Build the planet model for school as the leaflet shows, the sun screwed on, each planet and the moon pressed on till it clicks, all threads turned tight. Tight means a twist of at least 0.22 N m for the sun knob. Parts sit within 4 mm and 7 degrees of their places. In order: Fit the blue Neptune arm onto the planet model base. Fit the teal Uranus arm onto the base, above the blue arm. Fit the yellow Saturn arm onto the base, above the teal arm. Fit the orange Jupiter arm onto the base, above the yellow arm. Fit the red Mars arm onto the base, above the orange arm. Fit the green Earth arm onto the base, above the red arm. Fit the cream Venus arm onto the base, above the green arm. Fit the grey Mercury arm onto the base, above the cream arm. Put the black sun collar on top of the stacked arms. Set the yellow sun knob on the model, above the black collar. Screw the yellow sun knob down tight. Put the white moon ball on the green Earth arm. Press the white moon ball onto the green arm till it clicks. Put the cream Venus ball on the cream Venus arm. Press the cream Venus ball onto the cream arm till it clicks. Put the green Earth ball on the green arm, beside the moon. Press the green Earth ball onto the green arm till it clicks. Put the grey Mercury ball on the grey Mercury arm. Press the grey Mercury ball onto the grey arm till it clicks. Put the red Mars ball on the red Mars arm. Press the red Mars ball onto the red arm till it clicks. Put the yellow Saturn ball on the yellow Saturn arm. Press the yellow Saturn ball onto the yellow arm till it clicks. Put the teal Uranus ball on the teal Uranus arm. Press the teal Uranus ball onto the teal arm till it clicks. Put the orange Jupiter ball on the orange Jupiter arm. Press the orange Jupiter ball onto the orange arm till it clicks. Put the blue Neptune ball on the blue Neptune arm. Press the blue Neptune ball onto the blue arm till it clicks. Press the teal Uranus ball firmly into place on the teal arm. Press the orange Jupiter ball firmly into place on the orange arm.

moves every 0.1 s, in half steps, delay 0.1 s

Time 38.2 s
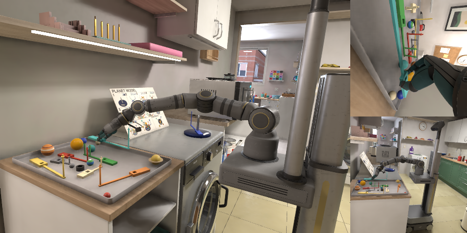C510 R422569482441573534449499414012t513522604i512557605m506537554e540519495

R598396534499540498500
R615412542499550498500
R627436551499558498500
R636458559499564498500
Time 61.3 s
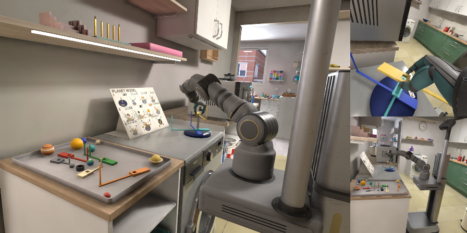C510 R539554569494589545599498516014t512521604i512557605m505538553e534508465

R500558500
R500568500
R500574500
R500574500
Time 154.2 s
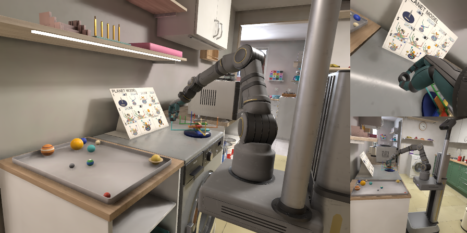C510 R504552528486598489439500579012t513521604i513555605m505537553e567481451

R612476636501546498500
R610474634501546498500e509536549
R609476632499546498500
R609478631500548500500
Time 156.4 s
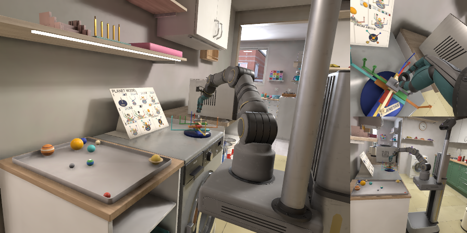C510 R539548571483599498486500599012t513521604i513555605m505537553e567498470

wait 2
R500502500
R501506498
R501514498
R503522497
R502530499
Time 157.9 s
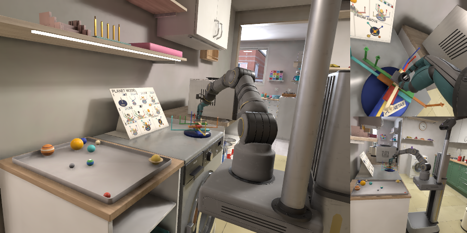C510 R539559571482598498486499599015t513519604i512557605m505537553e568499470

Rt500494500i500506500m500500501
Ri500507500m500499505
Ri500505500m500500505
Rm500500505
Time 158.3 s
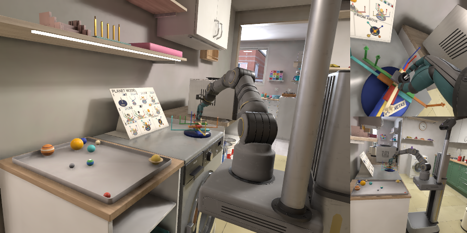C510 R539559571482598498486499599023t513515604i512564605m505536556e568499470

Rm500500505
hold
R500494500
R500486500m500500501
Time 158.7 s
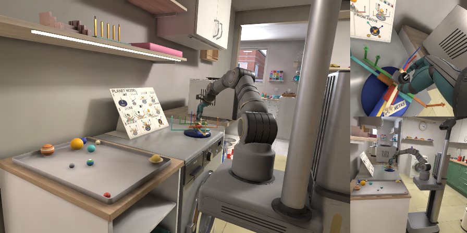C510 R539559571482598498486499599024t513513604i512565605m505536561e568499470

R500470500
R499454498
R498438501
R498432499
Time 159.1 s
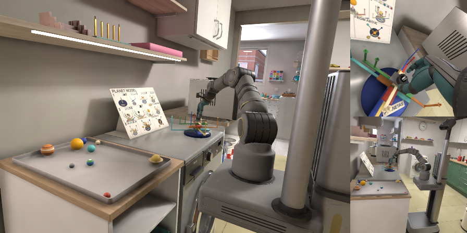C510 R539554571482598498486499599025t513513604i512565605m505536562e568497469

R498438501
R500450500
R500468500
hold
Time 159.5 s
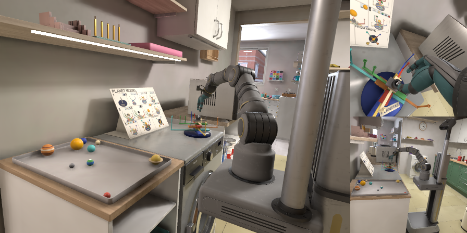C510 R539545571482598498486499599025t513513604i512565605m505536562e568497469

hold
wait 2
Ri500501500
Rt500497501i501505501m500500505
Rt500489501i502513501m499503519
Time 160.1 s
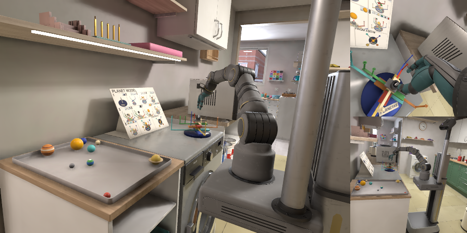C510 R539543571482598498486499599025t513513604i512565605m505536562e568497469

Rt500482500i504518500m498521537
Rt500480498i504516499m499549537
Ri502511498m499550523
Ri502506498m500530506
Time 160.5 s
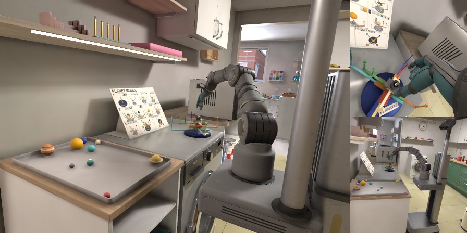C510 R539543571482598498486499599068t513495604i516585606m504566604e568497469

Ri501503499m500514499
Rm500506500
R498498499t500505501i501500500m500498500
R490498494t500506501i500499500m500498500
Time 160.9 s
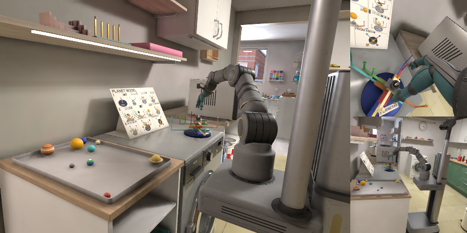C510 R539543571482598498486499599081t512490603i518587605m503589605e567497469

R477498485499500502500t500511502i500496501m500496500
R452500467497500505500t500505501m500497500
R425500450498500509500t500505500i500495499m500495500
R397500430497500513500i500495498m500495500
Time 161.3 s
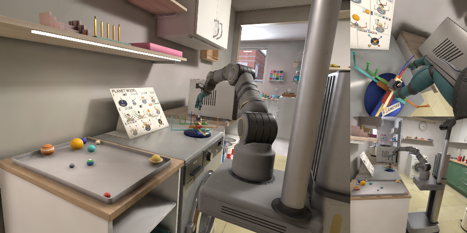C510 R535543568481598497486500599070t513499605i517580607m503584605e566493466

R377500417498500515500t500503499i500496498m500495500
R364500408496500518500t500502500i500500499m500495500
R359500403496500518500t500505500i500499500m500497500
R358500401497500519500t500501500i500500501m500498500
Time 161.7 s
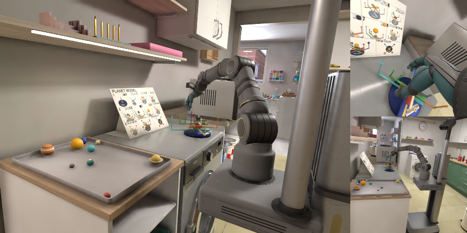C510 R516543555473596497487500599062t513502604i517576605m504578605e561486458

R358500401497500519500t500499500
R358500401497500519500t500498500
R356500401496500518500i500500499
R356500401496500518500i500500499
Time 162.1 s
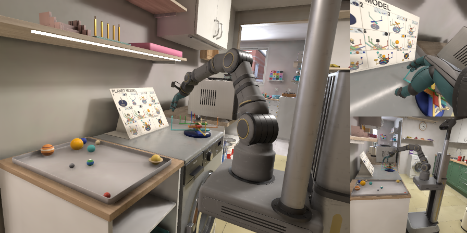C510 R493543539463593495487500599061t513503604i517576606m504577605e555482450

R356500401496500518500
R356500401497500519500
R358500401497500519500
R356502401499500519500
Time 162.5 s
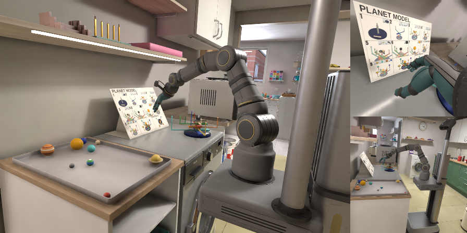C510 R470543524454589494487500599061t513503604i517576605m504577605e546482444

R357500403499500519500
R357500403499500519500e437520471
R359502403497500519500e434526470
R359504403497500519500
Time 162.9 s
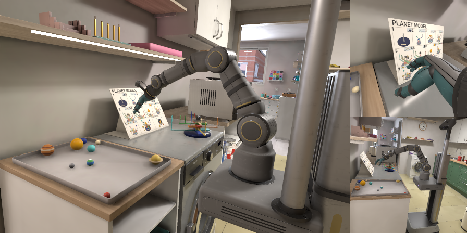C510 R447543508445583493487500599061t513503604i517576605m504577605e536485439

R360510402497500519500
R366526407498500517500
R374546413498500517500
R384574421498500515500
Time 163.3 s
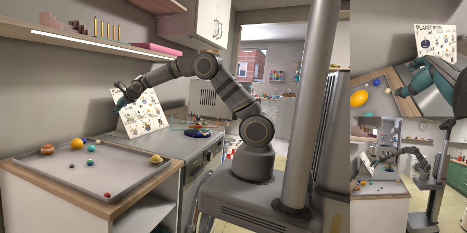C510 R424546493438578491487501599061t513503604i517576605m504577605e524492434

R396596428498500515500
R413606438499500513500
R429604450501500510500
R452584465500500508500
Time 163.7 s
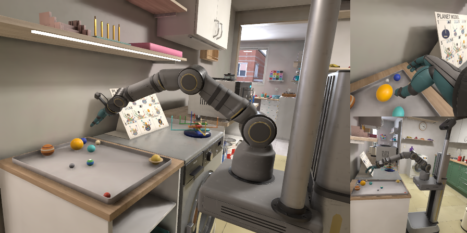C510 R408560482432573491487501599061t513503604i517576605m504577605e512506428

R470560479
R485536490
hold
hold
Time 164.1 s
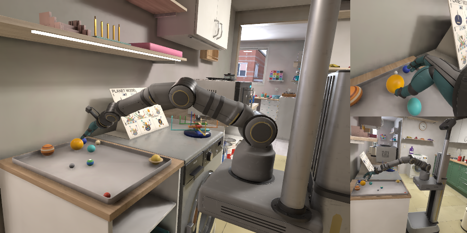C510 R403570478430571491487500599061t513503604i517576605m504577605e508513426

R501502502
hold
hold
hold
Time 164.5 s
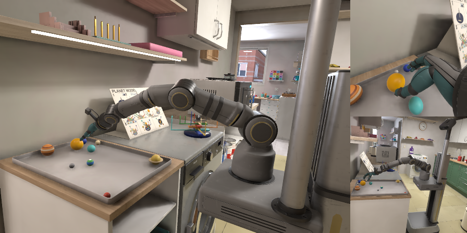C510 R402570478430571491487500599061t513503604i517576605m504577605e508514426

hold
hold
R502498501
hold
R505498503
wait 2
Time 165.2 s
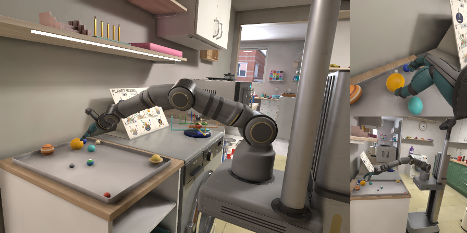C510 R403570478430571491487500599061t513503604i517576605m504577605e508513426

hold
R496504499
R489510499
R481522497
R474528496t500502500i500498500m500498500
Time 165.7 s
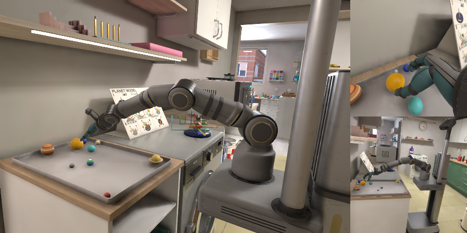C510 R402571478430571491487500599061t513503604i517576605m504577605e508515427

R470532497t500505500i500496500
R472530497t500502500m500498500
R477524498t500505500i500494500m500495500
R485518498t500505500i500494500m500495500
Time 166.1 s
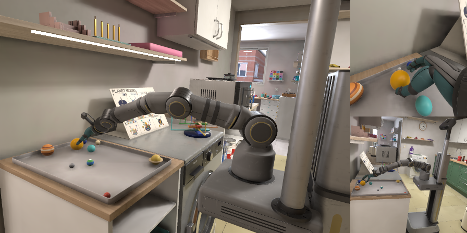C510 R397576478430571491487500599055t513506604i517573605m504575605e506524429

Ri500494500m500495500
Rt500504500i500499500m500495500
Rt500499500m500495500
Rm500495500
